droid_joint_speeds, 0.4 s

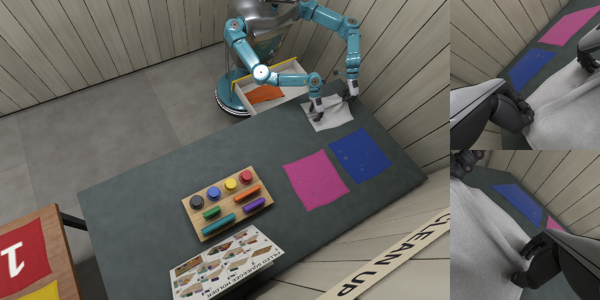R joints 93 2 -70 63 35 -81 62, 702 -2 815, 1 1 -100, 99 -10 1, 39, tips 15 20 124, 21 74 125, 4 74 125. L joints 108 32 -86 75 64 -66 45, 722 181 878, 2 0 -100, -100 6 -2, 0, tips 14 -38 122, 21 -44 123, 4 -48 124. Torso joints 143. Base. Camera 1120 -891 2016, -34 24 -91, 48 88 6

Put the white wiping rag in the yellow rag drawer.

[-0.01, 0.00, 0.00, -0.01, -0.01, 0.01, 0.00, 0.67, 0.000, 0.016, 0.000, 0.000, -0.013, 0.000, 0.000, -0.013, 0.000, 0.00, 0.00, 0.00, -0.01, 0.00, 0.00, 0.00, 1.00, 0.000, 0.000, 0.000, 0.000, 0.000, 0.000, 0.000, 0.000, 0.000, 0.000, 0.000, 0.000, 0.000]
